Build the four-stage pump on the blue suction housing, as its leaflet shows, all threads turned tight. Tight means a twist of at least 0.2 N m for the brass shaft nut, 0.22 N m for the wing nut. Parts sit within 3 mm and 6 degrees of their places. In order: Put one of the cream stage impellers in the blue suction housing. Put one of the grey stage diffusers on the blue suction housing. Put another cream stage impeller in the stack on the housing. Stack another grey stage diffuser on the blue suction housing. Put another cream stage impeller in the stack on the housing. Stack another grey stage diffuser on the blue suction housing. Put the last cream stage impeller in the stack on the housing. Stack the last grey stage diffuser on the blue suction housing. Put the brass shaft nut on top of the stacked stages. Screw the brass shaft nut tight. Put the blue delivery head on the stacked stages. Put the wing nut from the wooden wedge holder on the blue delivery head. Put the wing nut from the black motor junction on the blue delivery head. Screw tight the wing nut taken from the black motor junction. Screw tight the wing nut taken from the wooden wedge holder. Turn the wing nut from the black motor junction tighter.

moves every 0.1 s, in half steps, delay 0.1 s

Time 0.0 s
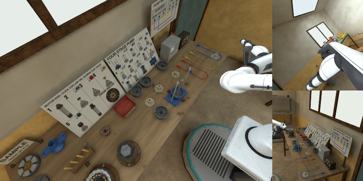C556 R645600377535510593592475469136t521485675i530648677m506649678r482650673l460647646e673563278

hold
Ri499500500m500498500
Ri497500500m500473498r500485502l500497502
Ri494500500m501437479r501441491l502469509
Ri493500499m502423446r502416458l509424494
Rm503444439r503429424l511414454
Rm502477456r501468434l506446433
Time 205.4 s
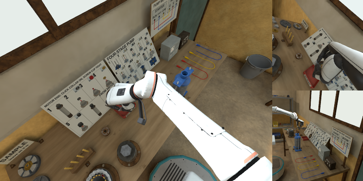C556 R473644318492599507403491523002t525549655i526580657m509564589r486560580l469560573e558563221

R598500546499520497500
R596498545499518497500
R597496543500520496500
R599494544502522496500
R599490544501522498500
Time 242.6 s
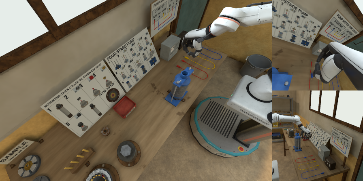C556 R576640404507600496455506589001t525551654i526582656m509564589r486561580l469559572e693563365

R495468403494478493500
R494472409494480493500
R497492432495484496500
R500510458496490498500
R501512483
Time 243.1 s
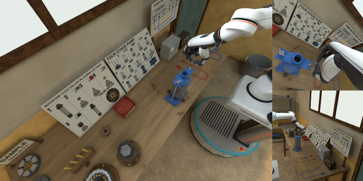C556 R574634380512599496440510580001t525551654i526582656m509564589r486561580l469559572e694563364

hold
R502498501
hold
R500500500498500499500
R496500498495500496500
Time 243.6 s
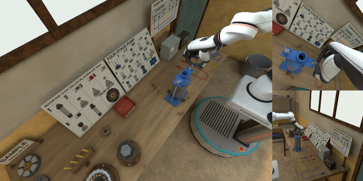C556 R574635378513599495439512579001t525551654i526582656m509564589r486561580l469559572e694563364

R490500498494500490500
R488502497493500488500
R488506497494500490500
R494504499495498496500
hold
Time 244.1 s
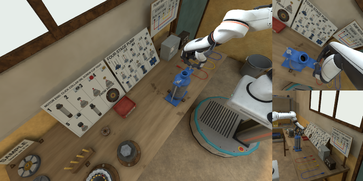C556 R571636376520597490440520578001t525551654i526582656m509564589r486561580l469559572e686564363

hold
hold
hold
R503498499502500501500
R504500502
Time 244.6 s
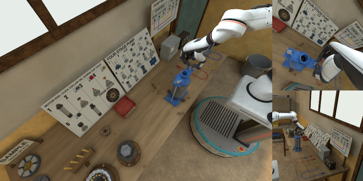C556 R571637376521597490440521577001t525551654i526582656m509564589r486561580l469559572e686564364

R504504502
R504508502
R502510501
R502510501
R502498501t501504499i500494497
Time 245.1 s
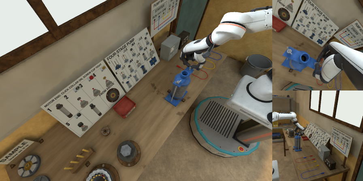C556 R571639376521597490440520577001t525551654i526582656m509564589r486561580l469559572e686564364

hold
hold
hold
hold
hold
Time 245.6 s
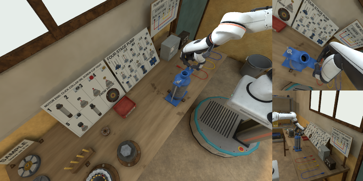C556 R571638376520597490440520577001t525551654i526581656m509564589r486561580l469559572e686564364

hold
R502500501
R502504501
R502506501
R502508501
R503508499
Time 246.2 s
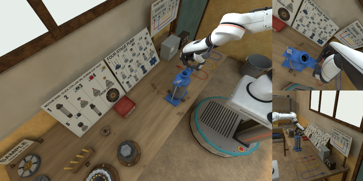C556 R571639377520597490440520577001t525551654i526581656m509564589r486561580l469559572e686564364

R503508499
R503506499
hold
R502498501
hold
hold
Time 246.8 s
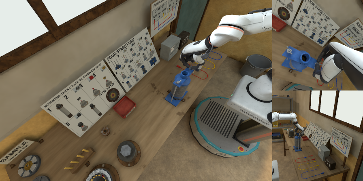C556 R571641377520597490440520577001t525551654i526581656m509564589r486561580l469559572e686564364

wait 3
R501498498i501495498
R501496498t500502499i500498499
R503494499t500499500i500501500
R503494499
R503494499t500497500i500502500
R502492501t500497500i500502500
R504476502t500495500i499504500
R504462502t500491500i499510500m500498507r500497504l501497503
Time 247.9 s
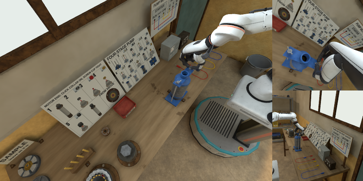C556 R571639376520597490440520577004t524548654i526584656m509564589r486561580l469559572e685564363

R505462503501492503500t499486501i498514500m500499508r500495506l501497508
R508472502502482505500t497484507i497517507m500500508r500498509l500499506
R511482501502474510500t495485515i497517517m500500509r500499505l500499504
R513488501501470512500t498486519i499511519r500500503l500500502
R514492504501468512500t502492514i500504512m500499506r500500503l501500502
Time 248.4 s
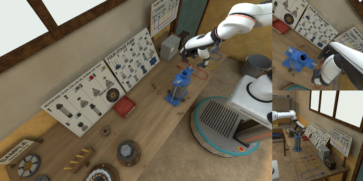C556 R572632377518598493430517570033t522529662i522605665m509563599r486557588l469557579e691563364

R514492504501468512500t502497506i500503505r500500503l501500502
R514492502501468512500t500501502r500500503l501500502
R514492502501468512500t501500501r500500503l500500503
R514492504501468512500t502497501l500500502
R514492504499468511500t500498500
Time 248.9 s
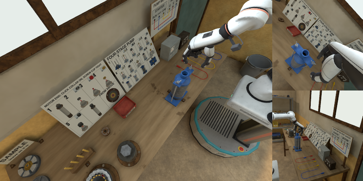C556 R574630377509600499411509545044t522522676i522613678m509562605r486557592l470556583e704562364

R514492504499468511500t498499500l501499501
R514494504499468511500
R514494504499470511500
R514496504499472511500
R509506504500478509500
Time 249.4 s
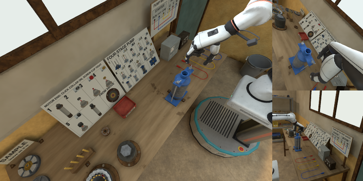C556 R577629378500600501401500516046t522520677i522613678m509562605r486557594l470555585e713563362

R506516505499488506500
R503514504
R504506502499498502500
R502500501
R502498501
